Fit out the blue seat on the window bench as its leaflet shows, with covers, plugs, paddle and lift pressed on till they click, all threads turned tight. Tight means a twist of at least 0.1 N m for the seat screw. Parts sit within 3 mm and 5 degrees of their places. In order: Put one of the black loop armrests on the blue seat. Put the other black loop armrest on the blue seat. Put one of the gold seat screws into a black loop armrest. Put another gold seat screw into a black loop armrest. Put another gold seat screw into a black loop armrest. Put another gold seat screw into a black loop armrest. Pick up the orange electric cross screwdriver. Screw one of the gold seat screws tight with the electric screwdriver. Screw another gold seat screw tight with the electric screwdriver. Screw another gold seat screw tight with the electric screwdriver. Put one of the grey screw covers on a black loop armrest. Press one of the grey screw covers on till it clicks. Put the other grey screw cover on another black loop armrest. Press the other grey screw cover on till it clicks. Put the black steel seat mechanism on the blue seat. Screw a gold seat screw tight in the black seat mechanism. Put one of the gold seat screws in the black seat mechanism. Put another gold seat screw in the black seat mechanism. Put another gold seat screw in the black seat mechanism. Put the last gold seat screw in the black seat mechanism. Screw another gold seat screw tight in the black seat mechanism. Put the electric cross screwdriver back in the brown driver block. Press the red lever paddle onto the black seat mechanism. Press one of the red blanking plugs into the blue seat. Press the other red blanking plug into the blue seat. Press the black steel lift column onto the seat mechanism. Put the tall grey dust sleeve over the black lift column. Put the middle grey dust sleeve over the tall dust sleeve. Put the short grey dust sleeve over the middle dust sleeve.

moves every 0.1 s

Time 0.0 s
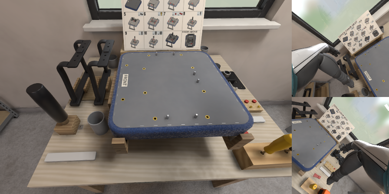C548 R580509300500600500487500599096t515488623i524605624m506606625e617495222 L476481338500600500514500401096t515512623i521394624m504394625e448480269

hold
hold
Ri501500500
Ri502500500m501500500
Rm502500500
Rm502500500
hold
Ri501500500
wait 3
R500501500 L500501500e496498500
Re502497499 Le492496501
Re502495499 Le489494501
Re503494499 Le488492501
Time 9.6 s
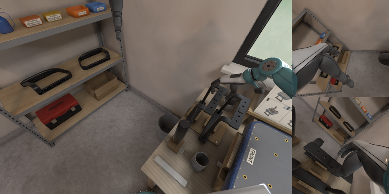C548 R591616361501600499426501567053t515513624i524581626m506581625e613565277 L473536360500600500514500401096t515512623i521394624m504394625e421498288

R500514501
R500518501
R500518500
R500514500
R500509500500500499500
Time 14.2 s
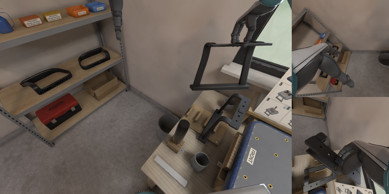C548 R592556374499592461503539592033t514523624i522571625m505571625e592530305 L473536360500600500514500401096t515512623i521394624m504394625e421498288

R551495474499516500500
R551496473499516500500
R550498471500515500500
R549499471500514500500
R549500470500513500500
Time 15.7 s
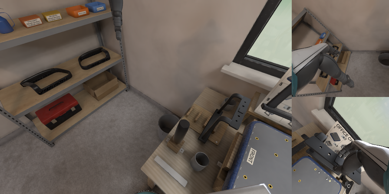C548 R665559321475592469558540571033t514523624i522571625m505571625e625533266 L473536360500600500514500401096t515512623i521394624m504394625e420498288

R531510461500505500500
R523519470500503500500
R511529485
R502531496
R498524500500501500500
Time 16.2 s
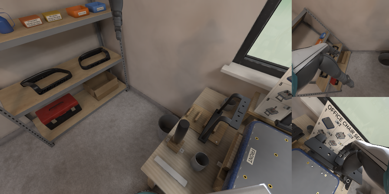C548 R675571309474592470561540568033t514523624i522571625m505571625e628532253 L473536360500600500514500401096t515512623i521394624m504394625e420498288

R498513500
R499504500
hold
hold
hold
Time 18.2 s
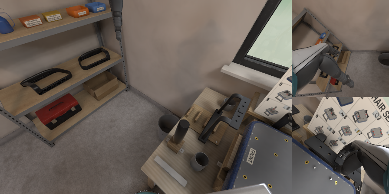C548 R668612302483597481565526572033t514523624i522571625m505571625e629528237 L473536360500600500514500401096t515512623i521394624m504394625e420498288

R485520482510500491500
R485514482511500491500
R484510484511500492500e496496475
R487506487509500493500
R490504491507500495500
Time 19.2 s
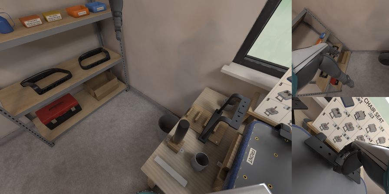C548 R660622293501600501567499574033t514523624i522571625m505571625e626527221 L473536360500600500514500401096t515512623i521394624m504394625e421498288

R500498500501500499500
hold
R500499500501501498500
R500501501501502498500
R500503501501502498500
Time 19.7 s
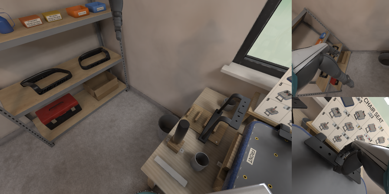C548 R660623293502600501568498573033t514523624i522571625m505571625e626529220 L473536360500600500514500401096t515512623i521394624m504394625e421498288

R500504501
R500505500
R500505500
R500504500
R500503501
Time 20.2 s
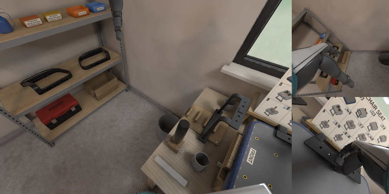C548 R660626293502600501569497573033t513523624i523570625m505571625e627532221 L473536360500600500514500401096t515512623i521394624m504394625e421498288

R500501500
hold
hold
R500499500
hold
hold
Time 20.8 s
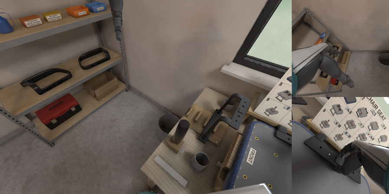C548 R660626293502600501569498573033t513523624i523571625m505571625e627532221 L473536360500600500514500401096t515512623i521394624m504394625e421498288

Rt507542482i499476492m500477490
R500498500
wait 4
R500498500
hold
hold
hold
R500500500500500500500t504529491i497484496m500485494
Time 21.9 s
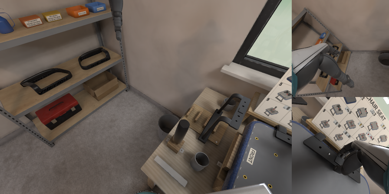C548 R660626293502600501569497573033t514523624i525570625m506571625e627532221 L473536360500600500514500401096t515512623i521394624m504394625e421498288

Rt501507499i499496499m500496499
Rt500499500i500501500m500501500
Rt500498500i501501500
Rt500498500i500501500m500501500
Rt500498500i500502500m500502500
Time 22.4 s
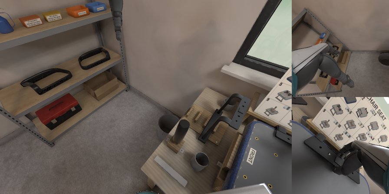C548 R660626293502600501569498573038t514520624i525573626m506573626e627532221 L473536360500600500514500401096t515512623i521394624m504394625e421498289

Rt500493500i500506500m500507500
R500500500t501493500i499506500
Rt501494500i499503500m500503500
Rt502497500m500499499
R500498500t501501500
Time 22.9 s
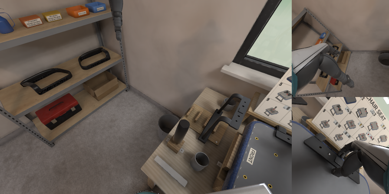C548 R660626293502600501569497573051t515513624i524578626m506579626e627532221 L473536360500600500514500401096t515512623i521394624m504394625e421498288

R502493502t500502500
R504489504
R507489507t500502500
R508492510t500501500
R509497511
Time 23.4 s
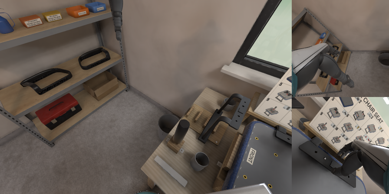C548 R662622296502600501569498573048t515515624i524578626m506578625e627529224 L473536360500600500514500401096t515512623i521394624m504394625e421498289

R508502510
R505507506
R502509502
R501512500t501504500
R502510501t501505500
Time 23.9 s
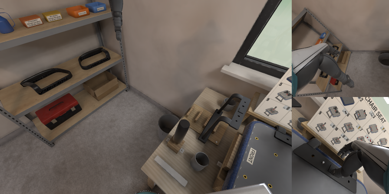C548 R664624299502600501569498573053t514511624i524578626m506578625e628530228 L473536360500600500514500401096t515512623i521394624m504394625e421498289

Rt502507500
Rt503507500
Rt503508500
Rt504509501
Rt504507501i500502499m500503500
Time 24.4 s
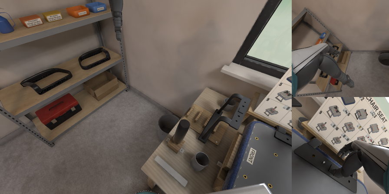C548 R664624299501600500569499573052t513511624i524578626m506578625e629530229 L474536360500600500514500401096t515512623i521394624m504394625e421498289

R503502500
R503493500t505507501i500502500
R505479504501497499500
R506466508500495500500
R508468514498491501500t499497499e498479511
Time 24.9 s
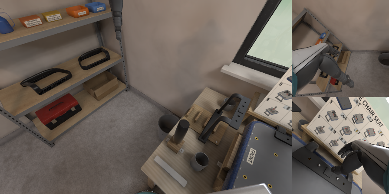C548 R665616300501600500566499575048t518518625i524581626m506581625e627524228 L473536360500600500514500401096t515512623i521394624m504394625e421498288

R512478520497489502500t498495499e501493517
R514486525496486503500t498495499e503507518
R512487528496484503500e505519518
R508486531496482503500t499499500
R503485533496482502500
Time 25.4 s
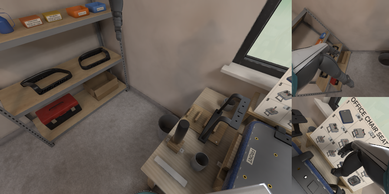C548 R671607313497600493545508589053t516513624i524581626m506581625e629528238 L473536360500600500514500401096t515512623i521394624m504394625e421498289

R499486534496482501500
R492487533496482501500
R486488531497482501500
R480489528497482500500
R475491526498482500500
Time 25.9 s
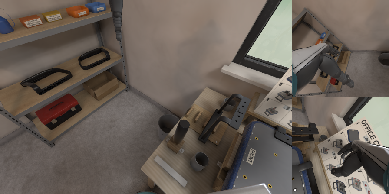C548 R666600329499599485513515598053t515513624i524581626m506581625e628536253 L473537360500600500514500401096t515512623i521394624m504394625e421498289

R470494522498482500500
R467496519499482500500
R465497516500481500500
R463498514500481500500
R461500511501482501500
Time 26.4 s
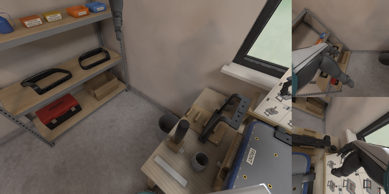C548 R649597339504599484480516597053t515513624i524581626m506581625e627538259 L473537360500600500514500401096t515512623i521394624m504394625e421498289

R461503509501482501500
R461505506502482501500
R461506505503482502500
R462508503503482503500
R464511501503482503500
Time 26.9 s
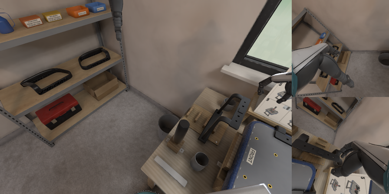C548 R629600343506599490449512585053t515513624i524581626m506581625e627539260 L473537360500600500514500401096t515512623i521394624m504394625e421498289

R467516498504483503500
R470521496504484504500
R476528495504485504500
R482530496503488504500
R491525497
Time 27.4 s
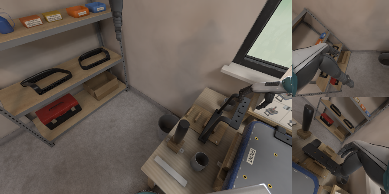C548 R614612342502600498427503568053t515513624i524581626m506581625e626541262 L473537360500600500514500401096t515512623i521394624m504394625e421498289

R497517499500498501500
R500508500
R500503500
hold
hold
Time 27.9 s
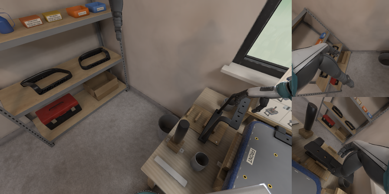C548 R613617341501600498426502567053t515513624i524581626m506581625e626543263 L473537360500600500514500401096t515512623i521394624m504394625e421498289

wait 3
R501500500
hold
hold
R499507501501500500500
R498513502
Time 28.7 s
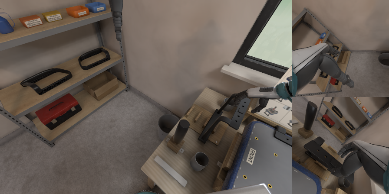C548 R613619342501600499426501567053t515513624i524581626m506581625e626543263 L473537360500600500514500401096t515512623i521394624m504394625e421498289

R498516501
R500516501
R500513500
R500509500
R500506500
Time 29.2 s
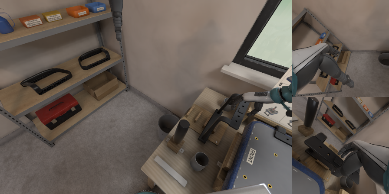C548 R613625342501600499426501567053t515513624i524581626m506581625e624546265 L473537360500600500514500401096t515512623i521394624m504394625e421498289

R500505500
hold
hold
hold
Rt500505500i500495500m500495500
hold
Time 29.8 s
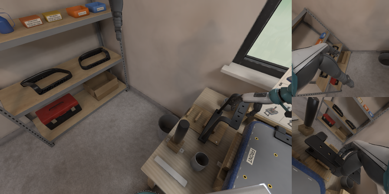C548 R613626342501600499426501567048t515515624i524578626m506578625e624547265 L473537360500600500514500401096t515512623i521394624m504394625e421498289

Rt500505500i500495500m500495500
Rt500504500i500494500m500496500
Rt500504500i500494500m500496500
Rt500504500i500494500m500496500
Rt500499500i500500499m500496500
Rm500496500
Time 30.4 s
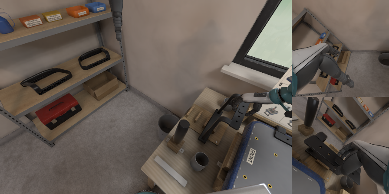C548 R613626342501600499426501567038t515519625i524572626m506572625e624547265 L473537360500600500514500401096t515512623i521394624m504394625e421498289

Rt500509498i499494499m500497499
Rt502528493i498485497m500490496
Rt504542485i497478494m499483493
Rt505543482i497477492m499481492
R499499500500500499500t505543482i497476492m499480492
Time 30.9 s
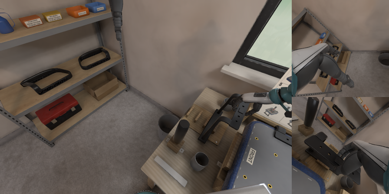C548 R613626342501600499426501567034t515522624i523570625m506571625e624547265 L473537360500600500514500401096t515512623i521394624m504394625e421498289

R497497502499500498500
R495494505497500497500i498475492
R492491508496500496500
R489489510496500495500
R487487511495500494500
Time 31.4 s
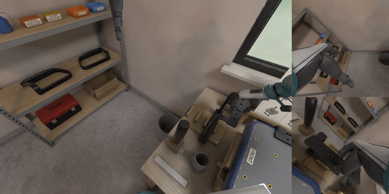C548 R610623344507600494426509566033t516522624i525570625m506571625e623547268 L473537360500600500514500401096t515512623i521394624m504394625e421498288

R484484513494500493500e493496518
R483484515493500492500
R481484517492500491500
R480483517492500490500
R481476517493500490500
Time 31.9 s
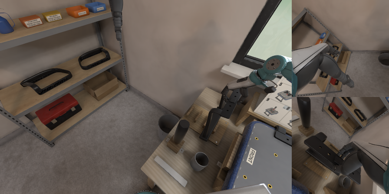C548 R601616352522596481429529564033t516522624i525570625m506571625e617546280 L473537360500600500514500401096t515512623i521394624m504394625e421498288

R484467514494500492500
R483460507496497495500
R479457497498492498500
R473457489499488499500
R468459484499485500500
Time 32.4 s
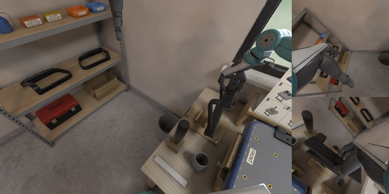C548 R591597354532592478426539555033t516522624i525570626m506571625e614541285 L473537360500600500514500401096t515512623i521394624m504394625e421498288

R465461482499483500500
R464463481500482500500e499488502
R463463481500482501500e498487503
R463464480499482501500e495488506
R463464479499481500500e493489508
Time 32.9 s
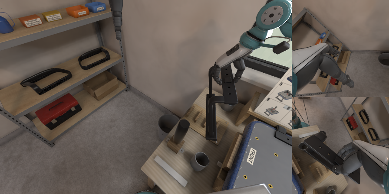C548 R573577344537592489413539529033t515522624i525570626m506571625e613534286 L473536360500600500514500401096t515512623i521394624m504394625e421498288

R462465478499481500500e491487510
R462467477499482500500
R462467477499482501500
R461469475499482501500
R461471474499482500500
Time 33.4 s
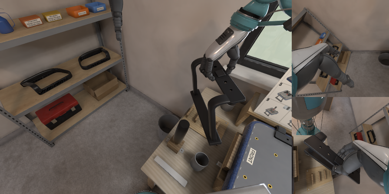C548 R553560333539592501408539498033t515522624i525570626m506571625e608528293 L473537360500600500514500401096t515512623i521394624m504394625e421498288

R460473473500482500500
R459476472500482500500
R458480472499482500500e475486517
R457485471499482500500e472486517
R455490471499482500500e469487517
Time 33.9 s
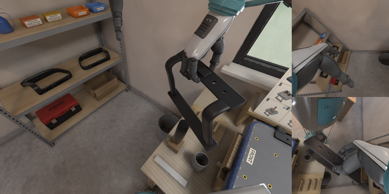C548 R532549319537592514414540468033t515522624i525570626m506571625e595522302 L473537360500600500514500401096t515512623i521394624m504394625e421498288

R454494473499482500500i496474491
R453499475500482501500
R452504476500482501500
R457507480500484500500
R467506486500488500500
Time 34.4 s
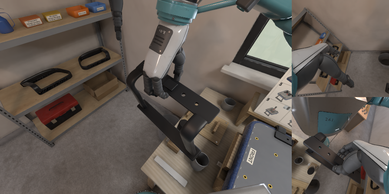C548 R507550307531592525429540442033t515522624i526570626m506571625e574518311 L473536360500600500514500401096t515512623i521394624m504394625e421498288

R480504492500492501500
R491501496
hold
hold
hold
